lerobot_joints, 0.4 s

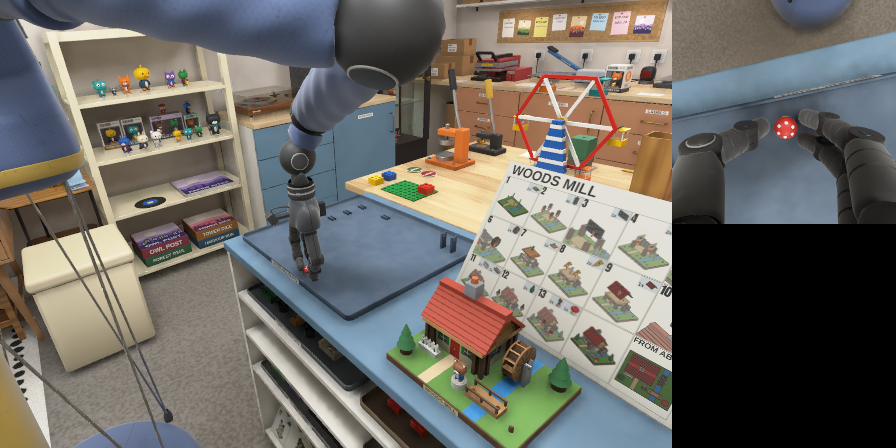R joints 68 64 -101 123 -70 -25 81, 505 -377 36, 0 -1 -100, 43 90 -1, 34, tips 0 -29 177, 15 27 178, -15 28 178. Torso joints 851. Camera -47 -1036 544, 63 64 -43, 69 -72 -7
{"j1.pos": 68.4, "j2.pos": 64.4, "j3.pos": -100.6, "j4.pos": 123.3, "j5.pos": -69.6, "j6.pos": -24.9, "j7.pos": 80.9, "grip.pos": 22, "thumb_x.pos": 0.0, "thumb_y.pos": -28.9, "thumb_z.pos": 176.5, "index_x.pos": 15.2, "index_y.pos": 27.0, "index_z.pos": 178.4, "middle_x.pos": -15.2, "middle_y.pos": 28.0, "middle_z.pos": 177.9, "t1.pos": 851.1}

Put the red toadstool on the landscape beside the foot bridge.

{"j1.pos": 68.4, "j2.pos": 64.4, "j3.pos": -100.6, "j4.pos": 123.3, "j5.pos": -69.6, "j6.pos": -24.9, "j7.pos": 80.9, "grip.pos": 3, "thumb_x.pos": 0.0, "thumb_y.pos": -19.3, "thumb_z.pos": 175.6, "index_x.pos": 15.2, "index_y.pos": 17.1, "index_z.pos": 177.4, "middle_x.pos": -15.2, "middle_y.pos": 19.3, "middle_z.pos": 177.5, "t1.pos": 851.1}
